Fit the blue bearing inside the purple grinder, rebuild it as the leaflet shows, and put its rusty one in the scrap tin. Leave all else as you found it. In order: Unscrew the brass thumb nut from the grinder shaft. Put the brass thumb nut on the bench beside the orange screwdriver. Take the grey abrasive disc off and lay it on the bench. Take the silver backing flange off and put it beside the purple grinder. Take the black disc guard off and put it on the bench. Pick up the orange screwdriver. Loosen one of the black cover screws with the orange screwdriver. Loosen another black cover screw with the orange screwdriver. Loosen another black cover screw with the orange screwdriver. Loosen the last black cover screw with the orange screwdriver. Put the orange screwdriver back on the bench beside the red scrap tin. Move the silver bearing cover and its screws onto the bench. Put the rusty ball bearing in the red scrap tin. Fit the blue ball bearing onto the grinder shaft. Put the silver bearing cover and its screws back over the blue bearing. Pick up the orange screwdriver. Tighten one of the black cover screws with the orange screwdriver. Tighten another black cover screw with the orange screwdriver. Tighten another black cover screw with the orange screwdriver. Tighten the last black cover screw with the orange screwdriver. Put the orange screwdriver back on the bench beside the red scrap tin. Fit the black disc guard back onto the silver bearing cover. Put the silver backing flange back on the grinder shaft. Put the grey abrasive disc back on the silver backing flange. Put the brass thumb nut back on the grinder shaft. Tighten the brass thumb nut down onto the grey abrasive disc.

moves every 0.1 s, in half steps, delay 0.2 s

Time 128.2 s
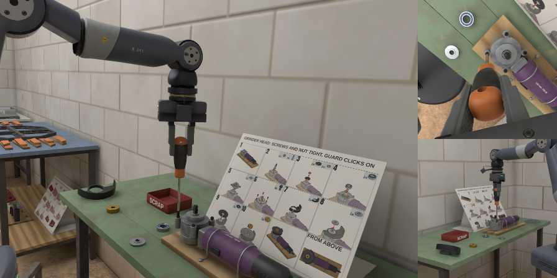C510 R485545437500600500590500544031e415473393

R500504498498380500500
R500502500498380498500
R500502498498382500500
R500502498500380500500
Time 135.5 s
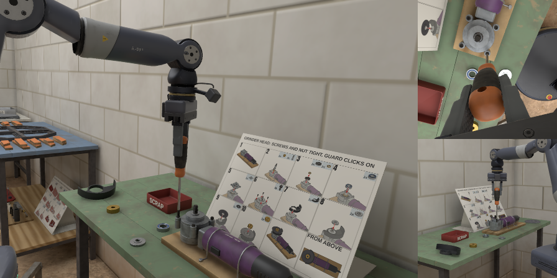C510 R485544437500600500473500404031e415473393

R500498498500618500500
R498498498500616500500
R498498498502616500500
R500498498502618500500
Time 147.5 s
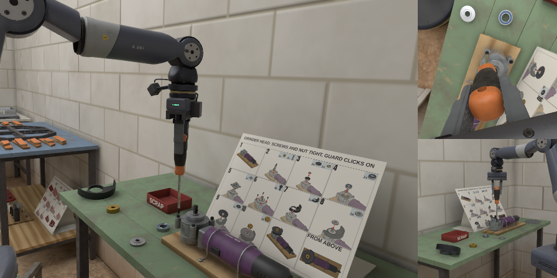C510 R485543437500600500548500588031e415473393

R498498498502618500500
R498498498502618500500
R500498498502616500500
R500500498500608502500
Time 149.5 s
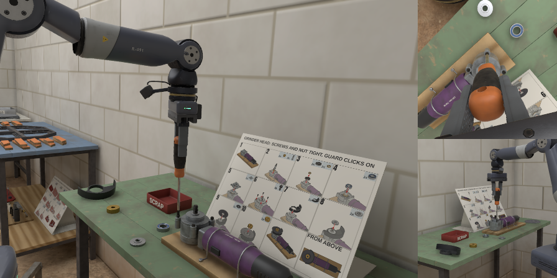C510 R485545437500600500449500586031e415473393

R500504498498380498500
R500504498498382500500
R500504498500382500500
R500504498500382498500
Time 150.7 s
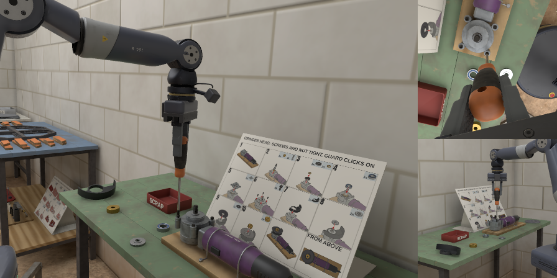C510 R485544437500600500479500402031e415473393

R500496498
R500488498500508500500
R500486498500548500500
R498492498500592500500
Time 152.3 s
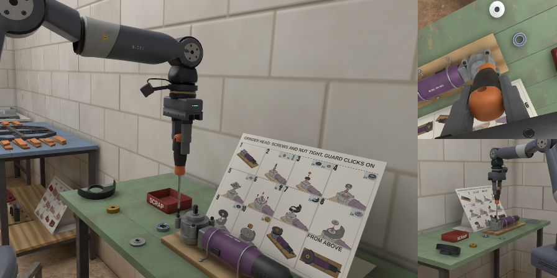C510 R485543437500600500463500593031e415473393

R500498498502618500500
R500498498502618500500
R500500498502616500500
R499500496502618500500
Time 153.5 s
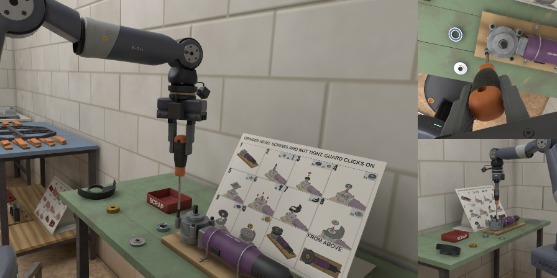C510 R485544437500600500595500469031e415473393

R500504498500390500500
R500504498498384500500
R500504498498384500500
R500504498498382500500
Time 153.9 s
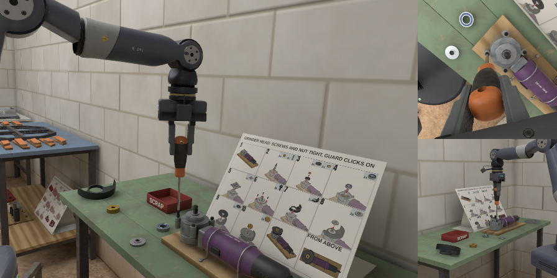C510 R485544437500600500586500551031e415473393

R500504498500382500500
R500504498500386498500
R498504498498386498500
R500504498498384498500
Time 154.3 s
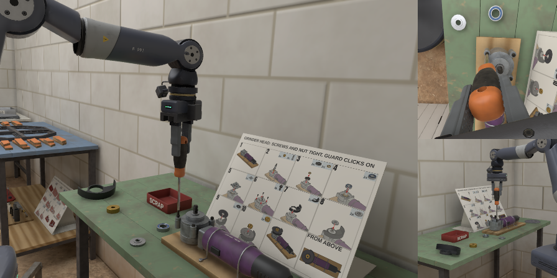C510 R485544437500600501528499596031e415473393

R500504498498382500500
R500504498498382500500
R500504498498384498500
R500504498500386500500
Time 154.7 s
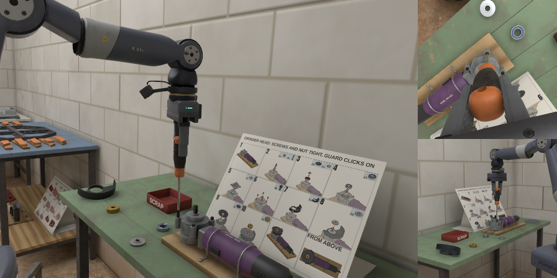C510 R485544437500600500444500583031e415473393

R500504498500384500500
R500504498498384498500
R500504498498384498500
R499504496500384500500
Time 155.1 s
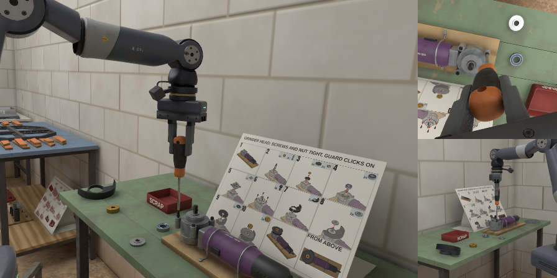C510 R485544437500600500401500513031e415473393

R499504496500386500500
R500504498498384498500
R500504498498384498500
R500504498498390500500
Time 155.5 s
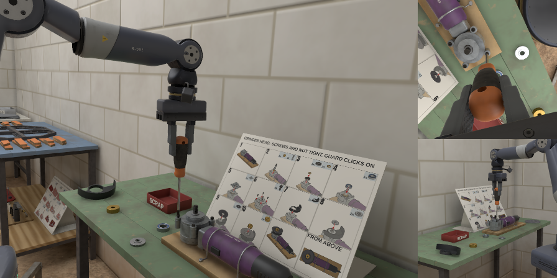C510 R485544437500600500425500433031e415473393

R500504498500432500500
R500504498500476500500
hold
hold
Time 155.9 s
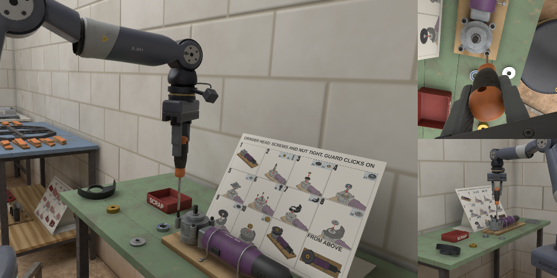C510 R485544437500600500468500405031e415473393

R500492498
R500482498500506500500
R499482496500546500500
R501490496502590500500
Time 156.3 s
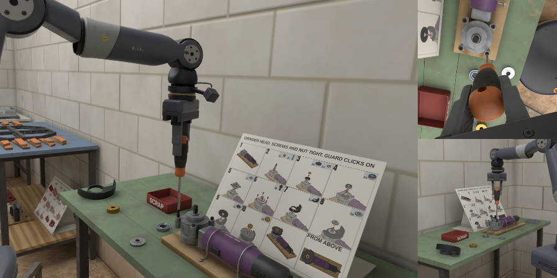C510 R485542437500600500462500407031e415473393

R503494493502610500500
R504494491500614500500
R508492488500616500500
R510492488502614500500
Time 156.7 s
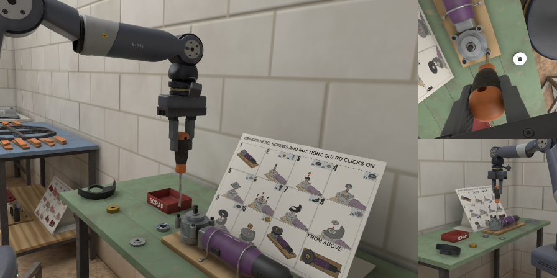C510 R486541436500600500411500455031e415473392

R511492485502612500500
R511492485502612502500
R513494485502614502500
R514496482500614500500
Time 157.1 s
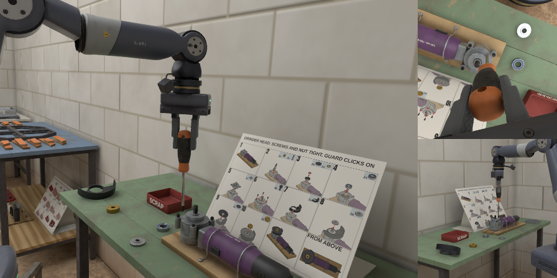C510 R488540434500600500407500537031e416473392

R513500483500614500500
R513502485502616500500
R513504485502616500500
R513506483500614500500
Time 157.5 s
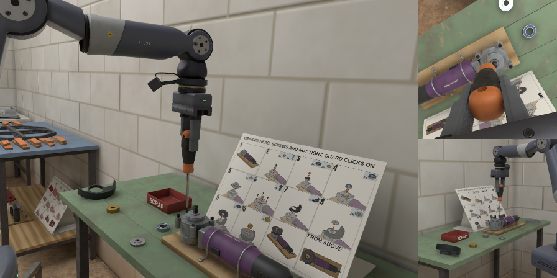C510 R491540431500600500468500595031e418474391

R511508485500612500500
R509508486502614500500
R508508488502614500500
R508506490502614500500
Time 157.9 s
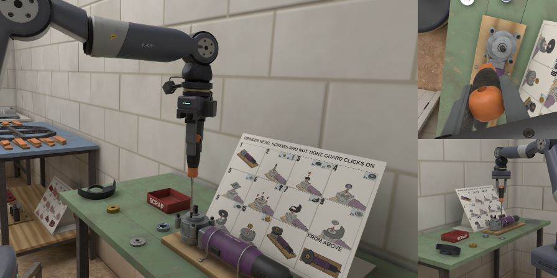C510 R494542428500600500551500586031e419474391

R505504493502616500500
R503502493502616500500
R499500496500612500500
R500500498500606500500
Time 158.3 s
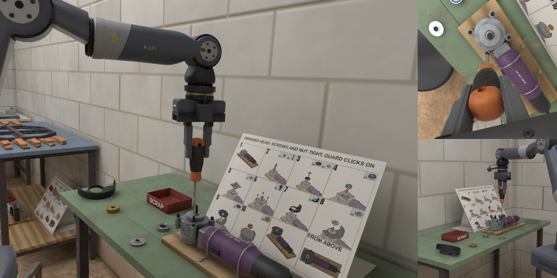C510 R496543426500600501598500518031e420475390

R498508498500566500500
R498516498500516500500
R500512498500454500500
R500506498500408500500
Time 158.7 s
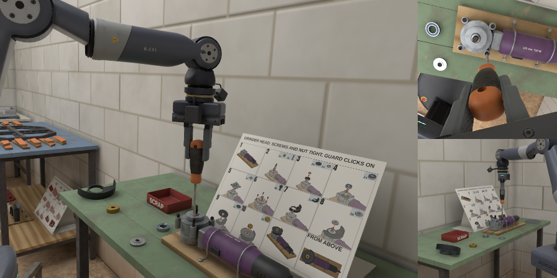C510 R495545426500600500596500474031e420475390

R500506498500386500500
R500506500498380498500
R500506500498380498500
R500506498498380500500
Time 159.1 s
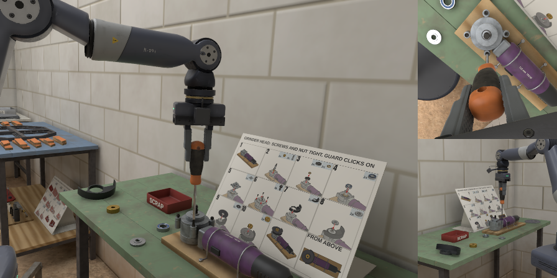C510 R495545426500600500590500544031e420475390

R500504498500380500500
R500504498500382500500
R500504498498380498500
R500504498498382498500
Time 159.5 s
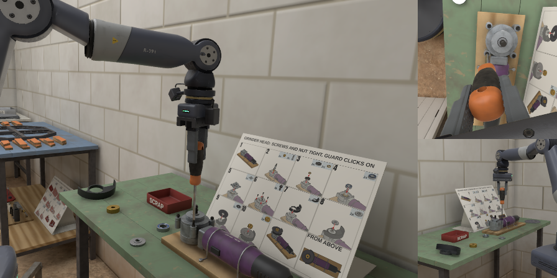C510 R495545426500600501512499599031e420475390

R500504498498382500500
R500504498498384500500
R500504498498380498500
R500504498498380498500
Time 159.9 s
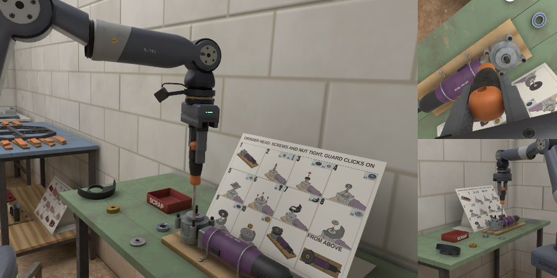C510 R495545426500600500440499580031e421475390

R500504498498382498500
R499504496498384498500
R499504496498380498500
R502504498498382500500
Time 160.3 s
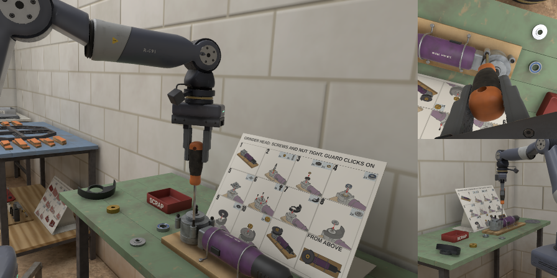C510 R495545426500600500400500504031e420475390

R502504498498382500500
R499504496500382498500
R499504496500382498500
R502504498498392498500
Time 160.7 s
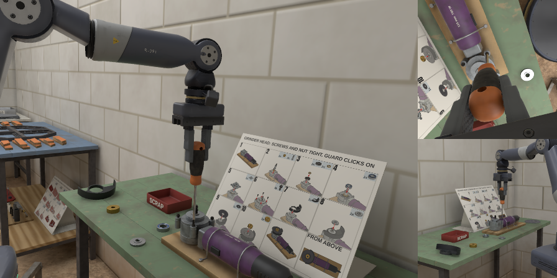C510 R495545426500600501434500425031e420475390

R502504498498430498500
R500504498
hold
hold
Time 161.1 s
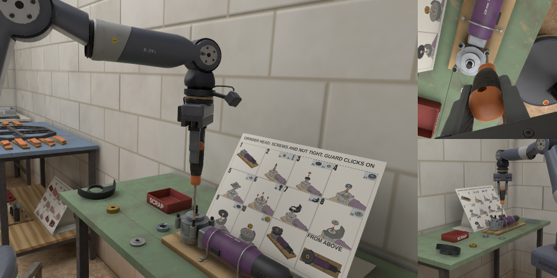C510 R495545426500600500480500402031e420475390

R500496498
R500488498500508500500
R500486498500548500500
R500492498500592500500
R498498498502612500500
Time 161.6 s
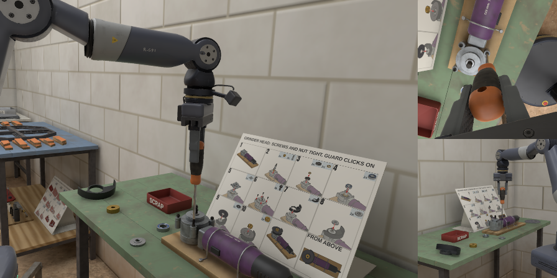C510 R495544426500600500474500404031e420475390

R498498498502616500500
R498498498500618500500
R500498500500616500500
R500498500502616500500
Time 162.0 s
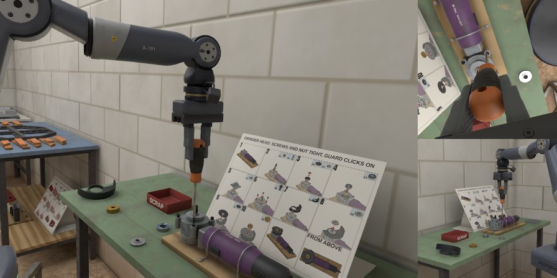C510 R495543426500600500406500465031e420475390

R500498498502618500500
R500498498502618500500
R500498498502618502500
R498498498502618502500
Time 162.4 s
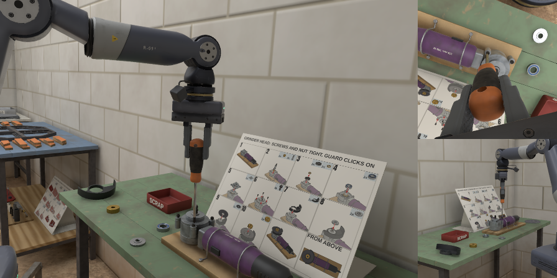C510 R495543426500600500413500550031e420475390

R500500498500618500500
R500498498500616500500
R500498498502616500500
R500498498502618500500
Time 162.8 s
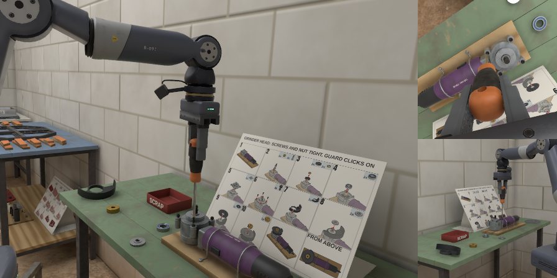C510 R495544426500600500473500596031e420475391

R498498498502616500500
R498498498502618500500
R498498498502616500500
R500498498500618500500
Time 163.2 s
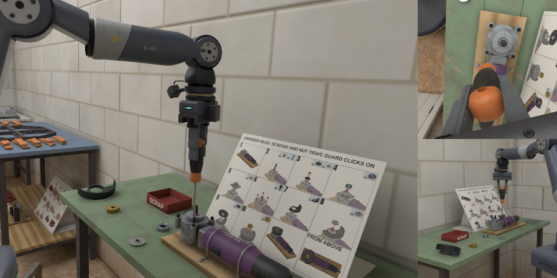C510 R495543426500600500557500582031e420475390

R500498498500616500500
R500500498502620500500
R497500497502608500500
R497506497502568500500
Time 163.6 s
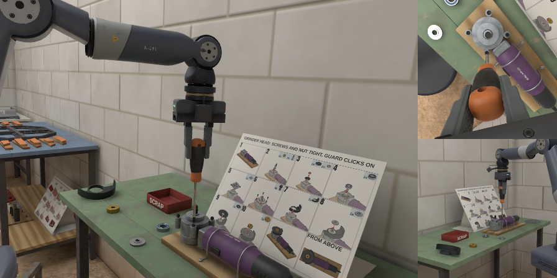C510 R496544426500600500600500497031e420475390

R500514498500518500500
R500510500500456500500
R500504500498406500500
R500504498498384498500
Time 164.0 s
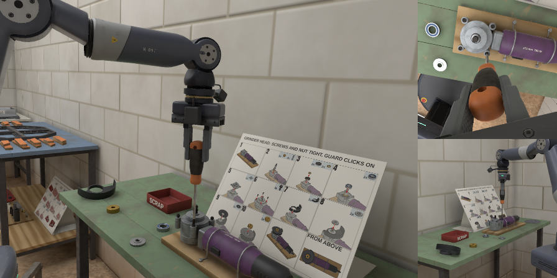C510 R495545426500600500596500473031e420475390

R500504498500382500500
R500504498500382500500
R500504498498382500500
R500504498498380498500
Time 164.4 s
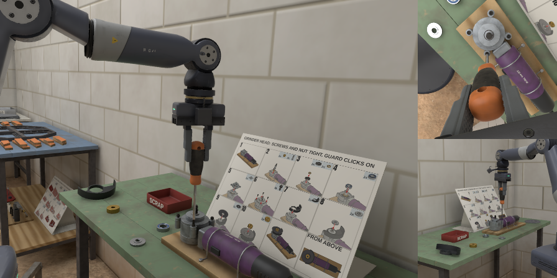C510 R495545426500600501584500554031e420475390

R500504498498380498500
R500504498498380500500
R500504498498382500500
R500504498498382498500
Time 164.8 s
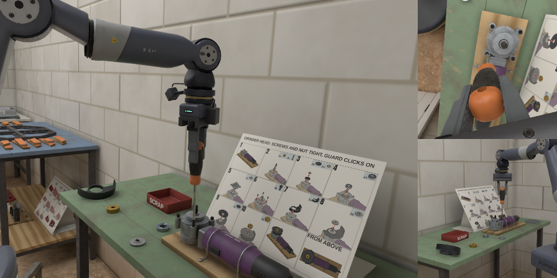C510 R495545426500600501501499600031e420475390

R498504498498380498500
R500504498498380498500
R500504498498380498500
R500504498498380500500
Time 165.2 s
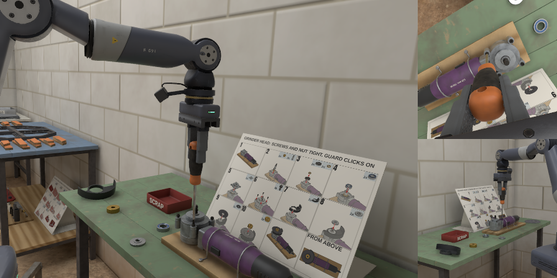C510 R495545426500600500431500573031e420475390

R500504498498382498500
R499504496498382498500
R499504496498382498500
R502504498498382500500
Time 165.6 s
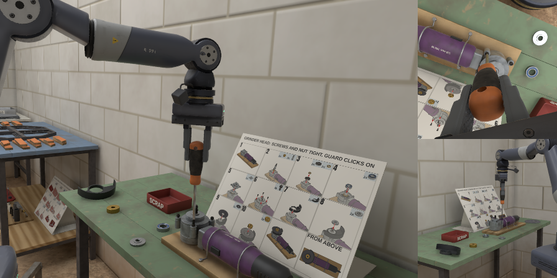C510 R495545426500600500402500482031e420475390

R502504498498382500500
R500504498500380498500
R499502496500388498500
R500496498500432498500
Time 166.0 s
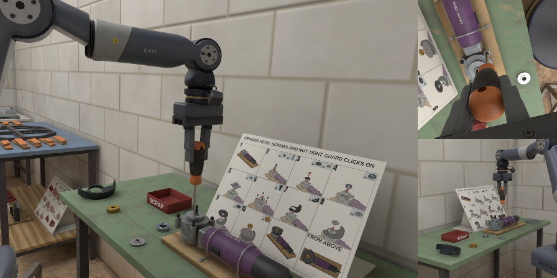C510 R495545426499600500442500418031e420475390

R500488498500482500500
R500486498500544500500
R500492498500592500500
R498498498500614500500
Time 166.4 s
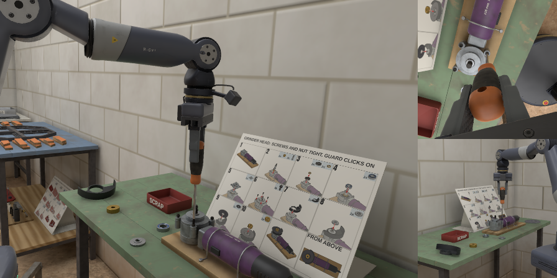C510 R495544426500600500474500404031e420475390

R498498500500614500500
R500498500502614500500
R500498498502618500500
R498498498502618500500
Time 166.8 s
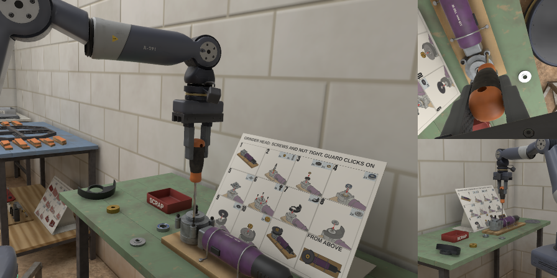C510 R495543426500600500411500455031e420475390

R498498498500616500500
R500498498500616500500
R500498498502618500500
R500498498502616500500
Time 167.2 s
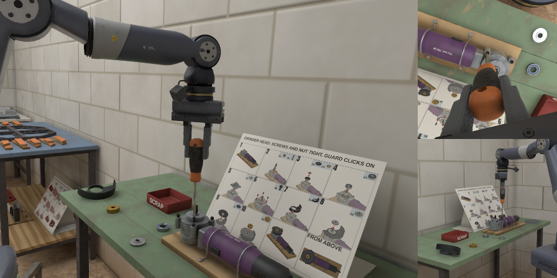C510 R495543426500600500414500551031e420475390

R500498498502616500500
R500500498502616500500
R500500498502616500500
R500498498502618502500
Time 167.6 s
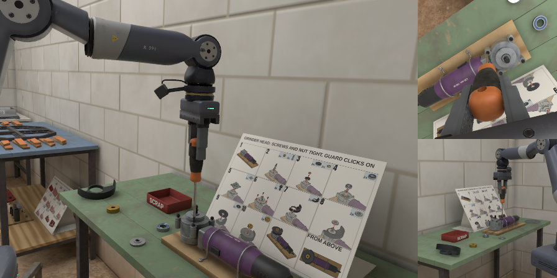C510 R495543426500600500484500599031e420475390

R498498498502616502500
R498498498502616500500
R500498498500616500500
R500498498500616500500
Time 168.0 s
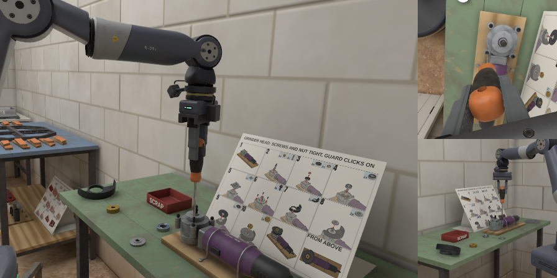C510 R495543426500600500558500582031e420475390

R500498498502616500500
R498498498502618500500
R497498497500610500500
R498498498500566500500
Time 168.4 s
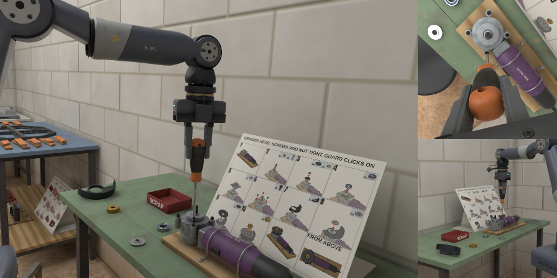C510 R496543426500600500600500496031e420475390

R500498498500526500500
hold
hold
R498508498
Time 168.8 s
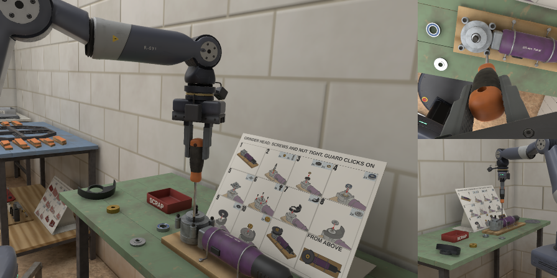C510 R496543426500600500594500467031e420475390

R498516498500492500500
R498512498500452500500
R500504498500408500500
R500504500500386500500
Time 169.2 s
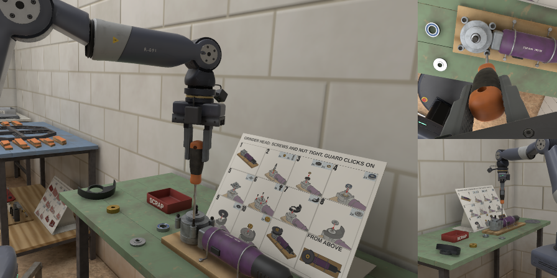C510 R495545426500600500596500474031e420475390

R500504500498380500500
R500504500498382500500
R500504498500382500500
R500504498500382500500
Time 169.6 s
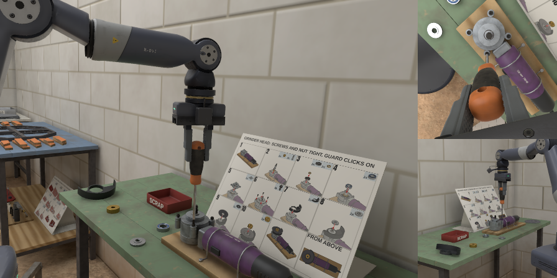C510 R495545426500600500585500553031e421475391

R498504498500382500500
R498504498498382500500
R498504498498382500500
R500504498498382500500
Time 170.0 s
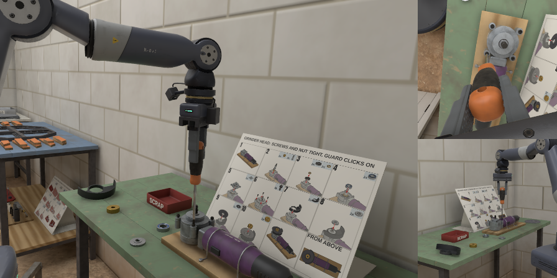C510 R495545426500600501512499599031e420475390

R500504498498380500500
R498504498498380500500
R498504498498384498500
R498504498498382498500
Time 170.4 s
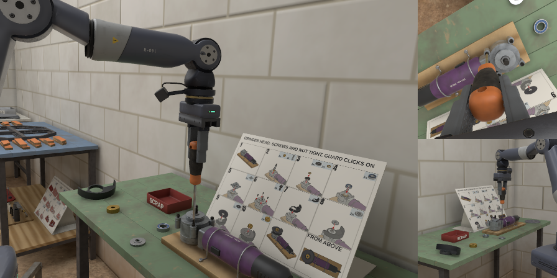C510 R495545426500600500431500573031e420475391

R499504496498380500500
R499504496498380500500
R499504496498380500500
R500504498498382500500
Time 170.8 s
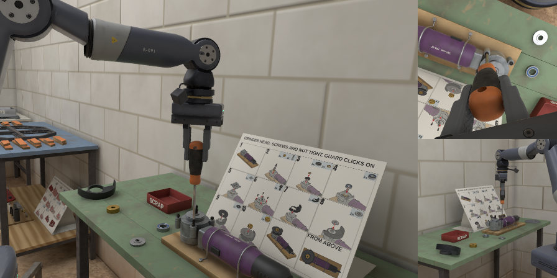C510 R495545426500600500402500482031e420475390

R500504498498384500500
R499504496500384498500
R499502496500390498500
R500496498500430500500
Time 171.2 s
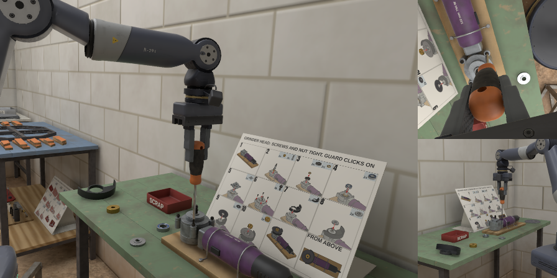C510 R495545426500600500451500413031e420475390

R500488498498480500500
R500486498500544500500
R500492500502592500500
R500498498502612500500
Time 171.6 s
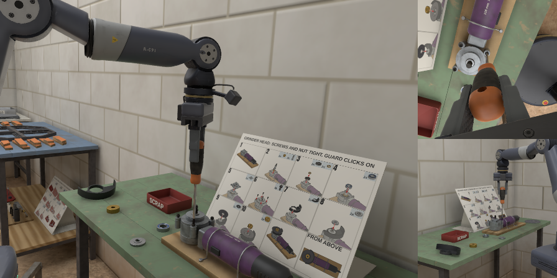C510 R495544426500600500473500404031e420475390

R498498498500618500500
R498498498500618500500
R498498500500618500500
R500498500502614500500
